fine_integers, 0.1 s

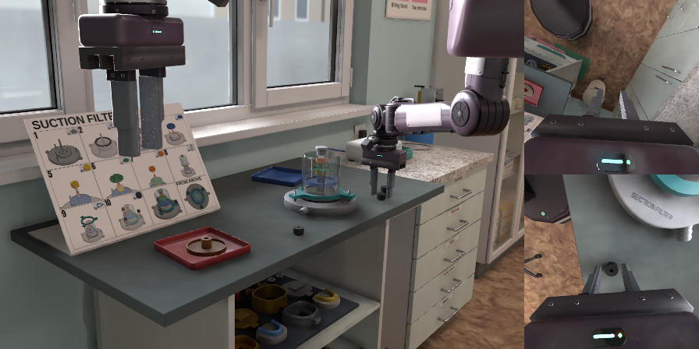R 301 -498 23, 0 0 -100, 95 -30 0, 36. L 400 496 334, 0 0 -100, 0 100 0, 30. Base. Camera 92 948 438, 35 -90 -25, -93 -37 1
30121,-49797,2345,-25272,-18586,-4,3563,40021,49607,33424,-27,-31402,6,3031,0,0,0

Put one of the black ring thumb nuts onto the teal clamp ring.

30118,-49804,2345,-25269,-18591,-2,1164,40015,49621,33419,-27,-31402,-8,3031,-7,-4,-1
